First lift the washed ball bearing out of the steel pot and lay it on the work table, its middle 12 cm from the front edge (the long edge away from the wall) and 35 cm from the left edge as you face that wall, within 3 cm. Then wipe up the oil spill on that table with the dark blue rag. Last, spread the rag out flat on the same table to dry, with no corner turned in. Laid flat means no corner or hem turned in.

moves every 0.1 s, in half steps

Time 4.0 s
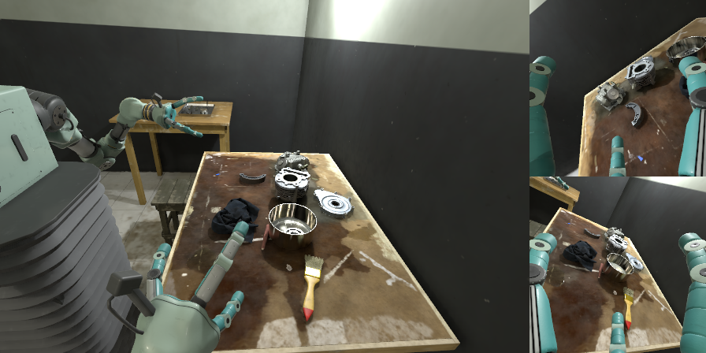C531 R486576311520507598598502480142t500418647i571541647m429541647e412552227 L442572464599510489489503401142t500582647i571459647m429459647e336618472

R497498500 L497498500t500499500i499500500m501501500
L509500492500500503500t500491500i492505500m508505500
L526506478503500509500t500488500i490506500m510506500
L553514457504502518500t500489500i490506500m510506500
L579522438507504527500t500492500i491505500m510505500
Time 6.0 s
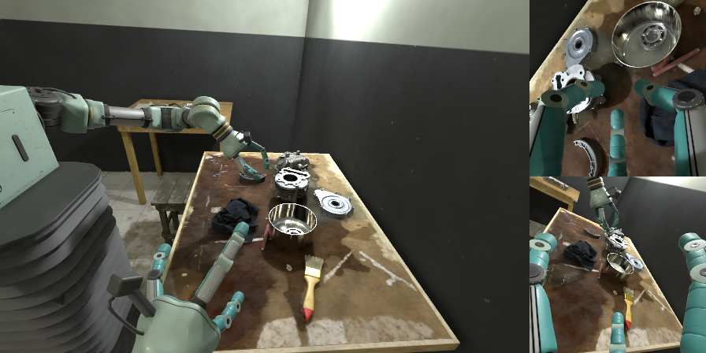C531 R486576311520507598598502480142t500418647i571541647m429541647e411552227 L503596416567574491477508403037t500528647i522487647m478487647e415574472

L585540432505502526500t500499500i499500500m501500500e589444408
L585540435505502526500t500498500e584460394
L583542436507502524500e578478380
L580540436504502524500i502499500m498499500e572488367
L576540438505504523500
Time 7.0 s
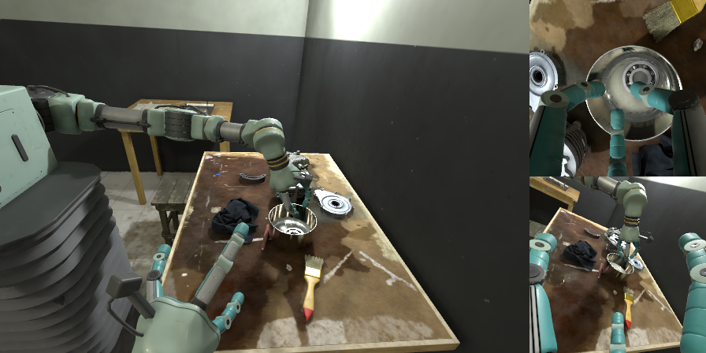C531 R486576311520507598598502480142t500418647i571541647m429541647e411552227 L531611394542591495472507404035t500525647i522487646m478487646e441561425

hold
L496498501
hold
L497504500
L497516500
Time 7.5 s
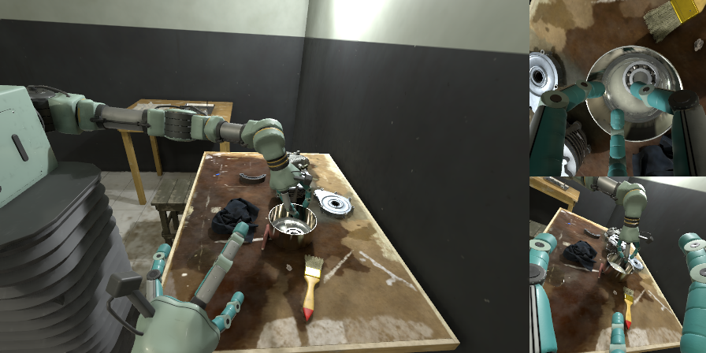C531 R486576311520507598598502480142t500418647i571541647m429541647e411552227 L531612394542591495472507404035t500525647i522487646m478487646e441562424

L499538501
L500558503
L501572504
L501574504
L500566503
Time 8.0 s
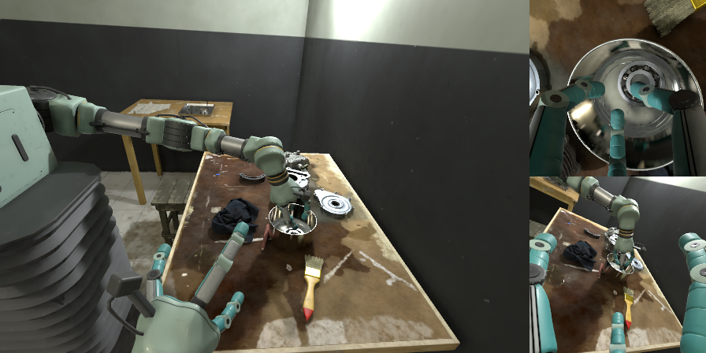C531 R486576311520507598598502480142t500418647i571541647m429541647e411552227 L533625394542591495472507404035t500525647i522487646m478487646e441568421

L499552501
L496538501
L496526501
L494516500
L494506503
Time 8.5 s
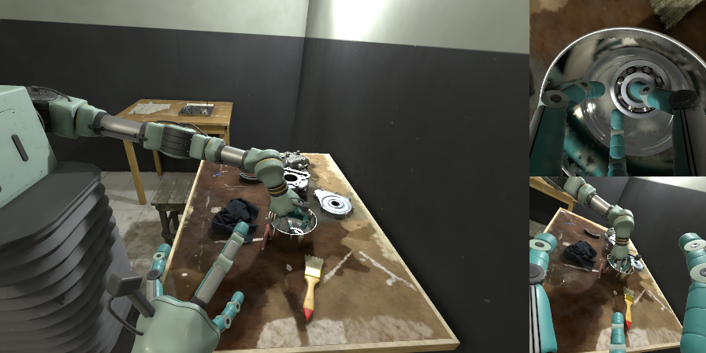C531 R486576311520507598598502480142t500418647i571541647m429541647e411552227 L533633394542591495472507404034t500525647i522487646m479487646e440572417

hold
hold
hold
L494500503497494500500t500497500i497502500m501502501
L496500504494486503500t500495498i495503498m503503499
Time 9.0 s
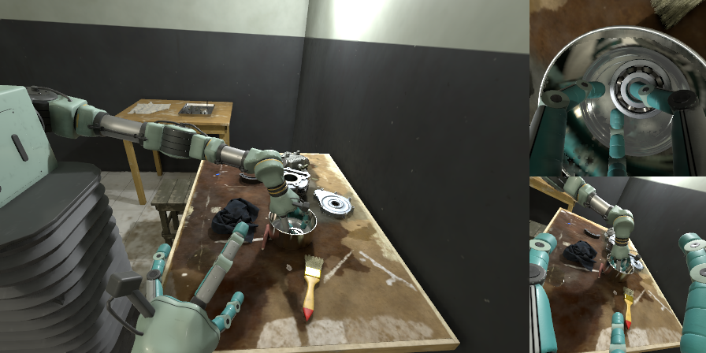C531 R486576311520507598598502480142t500418647i571541647m429541647e411552227 L533633394542591495473507404032t500524647i521488646m480488646e440572417

L496502504490476504500t500489496i488507495m511507495
L496502504487472504500t500484493i481511490m518511491
L496500504490478501500t500484493i482511490m518511490
Lt500491497i491506496m509507496
Lt500492497i494504497m505506497
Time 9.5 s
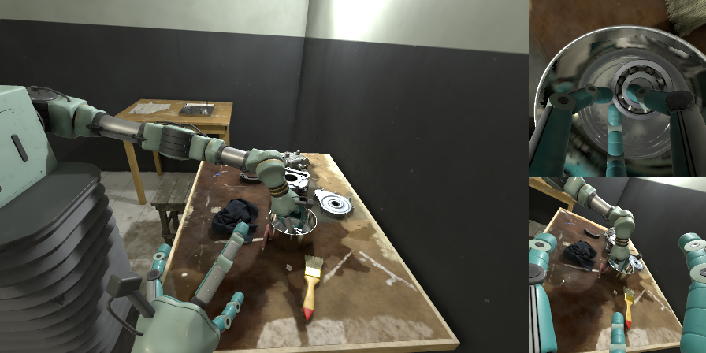C531 R486576311520507598598502480142t500418647i571541647m429541647e411552227 L533634395541591495487500401017t500520645i512492643m489490643e440572415

Lt500490496i493505496m506507496
Lt500486494i488508494m510510494
Lt500484493i486509492m512511492
hold
Lt500483493m512511492
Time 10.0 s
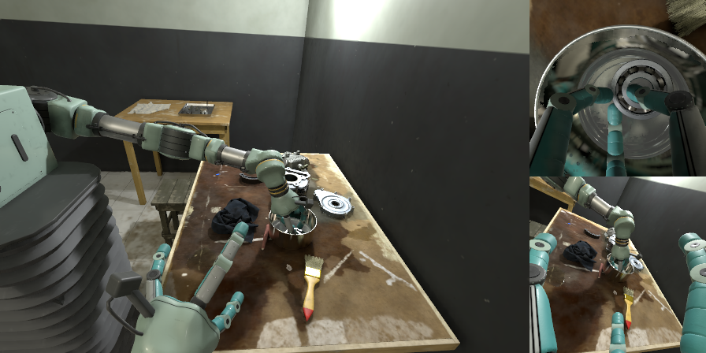C531 R486576311520507598598502480142t500418647i571541647m429541647e411552227 L533634395541591495487500401016t500520646i512492643m490490643e440572415

Li486509492m512511492
hold
hold
L493496504t500483492i485510491m513512491
L493490504
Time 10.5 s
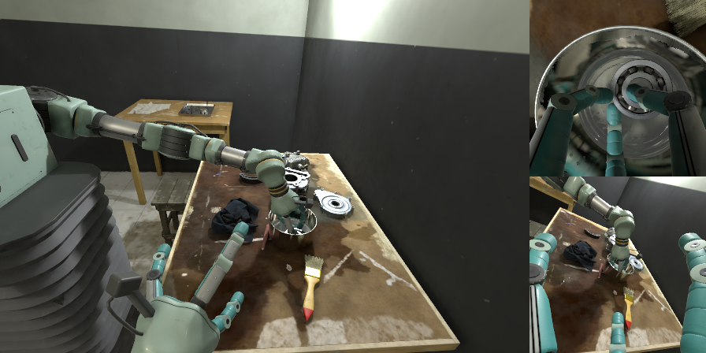C531 R486576311520507598598502480142t500418647i571541647m429541647e411552227 L533633395541591495487500401015t500520646i511492643m492490643e440572415

L493480504
L491464503
L489438500t500484493i490509494m508511494
L484414501t500482491i489510492m510512492
L482398501
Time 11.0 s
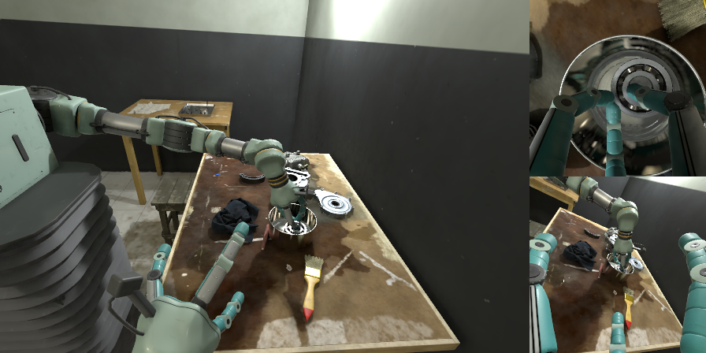C531 R486576311520507598598502480142t500418647i571541647m429541647e411552227 L532624395541591496488501401013t500521647i508491643m493490642e441569421

L480396502e504460527
L483410503499500501500e504464513
L487432501e503470503
L491460503
hold
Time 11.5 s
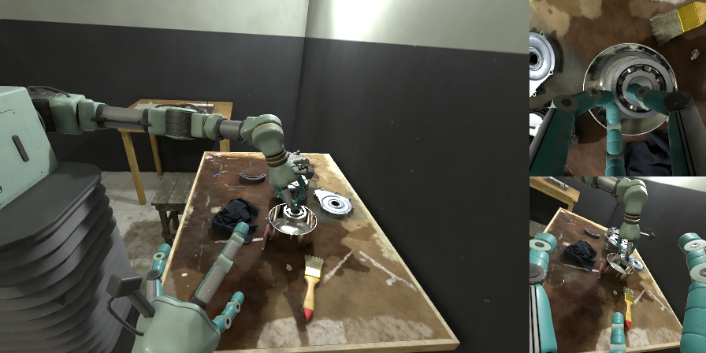C531 R486576311520507598598502480142t500418647i571541647m429541647e411552227 L530609395540591495488500401013t500520647i508491643m493490642e441561426

hold
L496496501
hold
Rt500504500i497498500m503498500 L494496503
Rt500512500i490494500m510494500 L481496515499498499500
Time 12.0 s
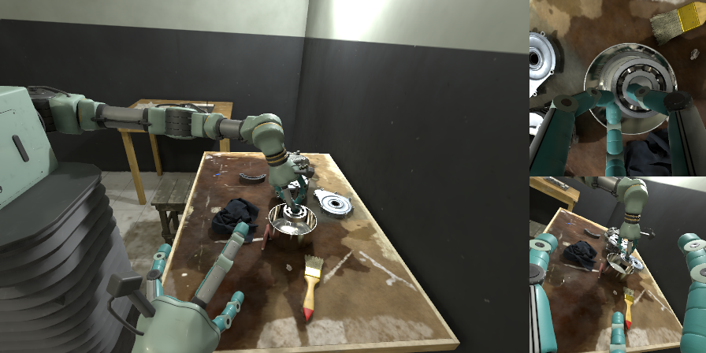C531 R486576311520507598598502480142t500420647i569540647m431540647e411552227 L530609395540591495488500401013t500520647i508491643m493490642e441561426

Ri490494500m510494500 L464496535499496499500
Rt500510499i491495499m509495499 L441498560499494499500
Rt500507499i491495499m509495499 L422498578499492501500
Rt500506500i490495500m510495500 L411498589499492501500
Rt500505500i489494500m511494500 L408498592499492501500
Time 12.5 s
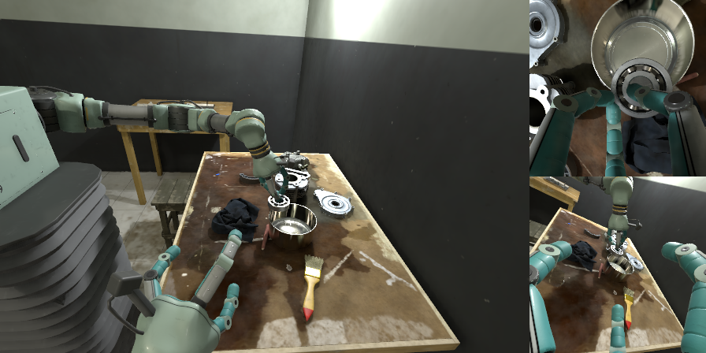C531 R486576311520507598598502480109t500435646i553531647m447531647e411552227 L516609409541591497493500400013t500520647i508491643m493490642e434564447

Rt500506500i489494500m511494500 L408500592499492501500
Rt500507500i490494500m510494500 L408500592499490501500e435516599
Rt500508500i491495500m509495500 L409506590499490501500
Rt500508500i496497500m504497500 L409510590500490500500
Rt500509500i497498500m503498500 L412518590500490500500
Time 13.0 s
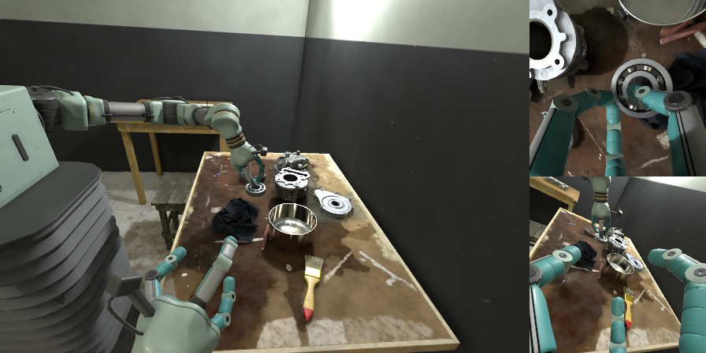C531 R486576311520507598598502480083t500446646i541524647m459524647e411552227 L497611428541591500500500400013t500520647i508491643m493490642e419567470

Rt500509500 L414524589500490500500
Rt500501500i494496499m506496499 L414530586499490501500
Rt500510499i482490496m518490496 L415534585499490501500
Rt500503500i496498500m504498500 L414538586499490501500
Ri504503501m496503501 L415540585500490500500
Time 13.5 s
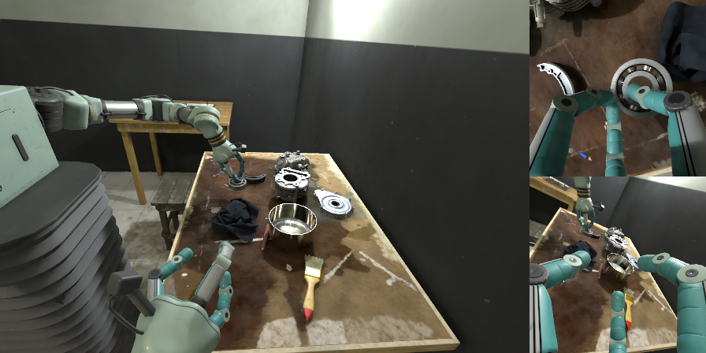C531 R486576311520507598598502480060t500456646i531518645m469518645e411552227 L479619447541591503507500400013t500520647i508491643m493490642e400569486

L414540586500490500500
L417540583500490500500
Rt500499500 L425540575499492501500
L438540560499494501500
Ri501500500m499500500 L461538538
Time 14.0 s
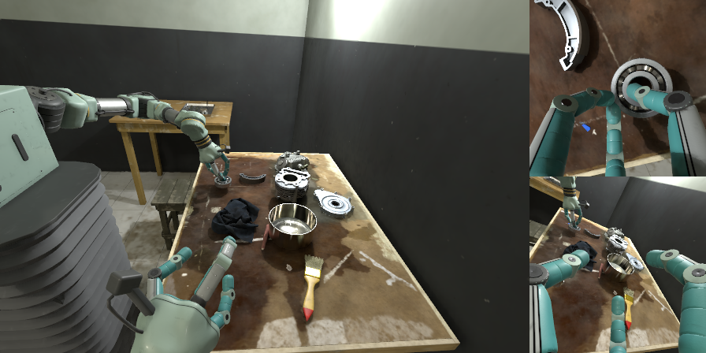C531 R486576311520507598598502480074t500455646i539523647m461523647e411552227 L464628464540591505513500401013t500520647i508491643m493490642e380569495

L480536517500498500500
L494528503
L499520499
L499510499
hold
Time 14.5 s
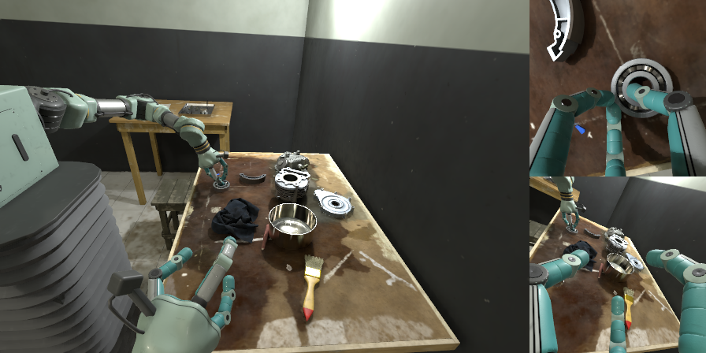C531 R486576311520507598598502480074t500455646i539523647m461523647e412552227 L463634465540591506514500401013t500520647i508491643m493490642e378571496

hold
hold
hold
hold
R497496500
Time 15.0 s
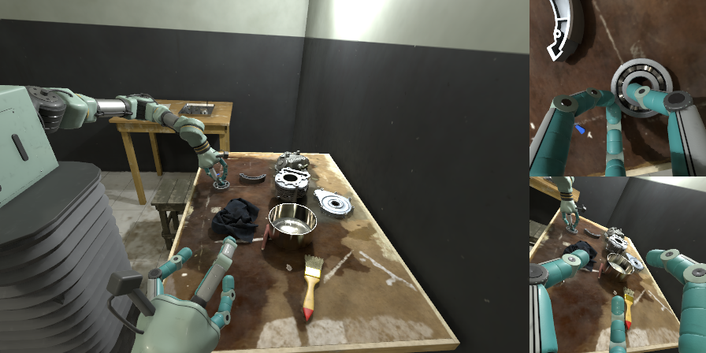C531 R486576311520507598598502480074t500455646i539523647m461523647e412552227 L462634465540591506514500401013t500520647i508491643m493490642e378571496

R496494499
hold
hold
Li490511492m509511493
hold
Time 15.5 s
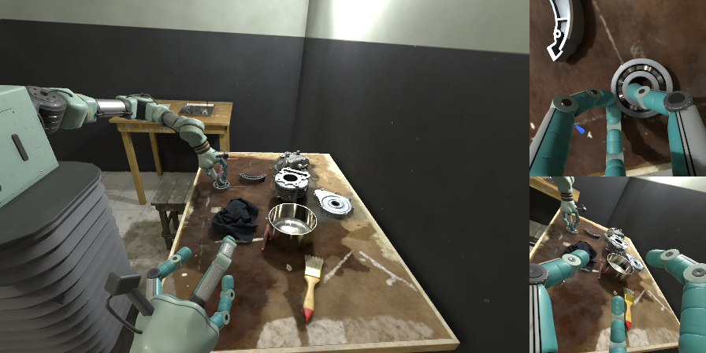C531 R486576311520507598598502480074t500455646i539523647m461523647e411552227 L462634465540591506514500401013t500520647i508491643m493490642e378571496

hold
R495504518496502499500 L499498499t500490496i495506497m505506497
R495514538490504498500 Lt500499500i499500500m501500500
R492526569483506497500 L500496497t500502500i501499500m499499500
R491534586477508494500 L499496496t500503500i503499500m497499500
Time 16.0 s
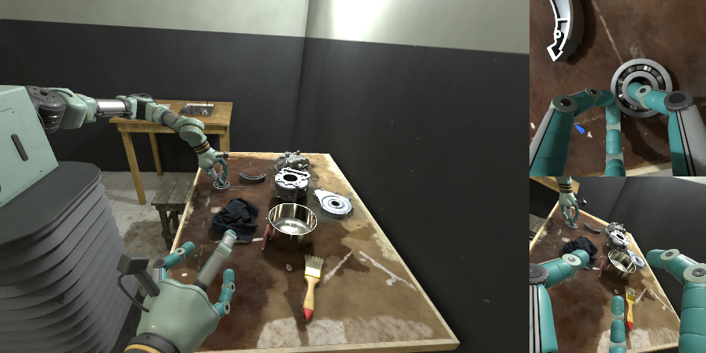C531 R485579318522513597597499478074t500455646i539523647m461523647e412551228 L463634465540591506514500401017t500522647i509490643m492489643e378571496

R490540602475508494500 L499494496t500504500i504498500m496499500
R490540604473510495500 L499492496t500504500m496499500
R488540606473510495500e554470548 L499476496t500502500
R488538606472510494500e561460560 L497460497m498499500e506490500
R488540603472510494500e567456572 L496440496500500497500
